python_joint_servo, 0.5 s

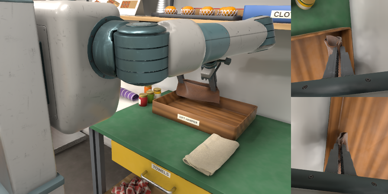R joints 95 17 -111 74 69 -56 -23, 847 -94 153, 53 0 -85, -85 0 -53, 7. L joints 79 20 -81 74 52 -74 -33, 846 105 155, 53 1 -85, 85 1 53, 7. Torso joints 714. Base. Camera -268 -530 529, 72 59 -36, 64 -77 3
right.servo_j([1.652, 0.302, -1.937, 1.284, 1.207, -0.981, -0.394])
right.gripper.move(0.007)
left.servo_j([1.374, 0.346, -1.414, 1.297, 0.902, -1.284, -0.570])
left.gripper.move(0.007)
torso.move(0.714)
base.move(0.000, 0.000, 0.000)

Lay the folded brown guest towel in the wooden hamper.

right.servo_j([1.555, 0.214, -1.912, 1.005, 1.257, -0.902, -0.575])
right.gripper.move(0.005)
left.servo_j([1.342, 0.236, -1.411, 1.009, 0.907, -1.149, -0.704])
left.gripper.move(0.005)
base.move(0.000, 0.000, 0.001)
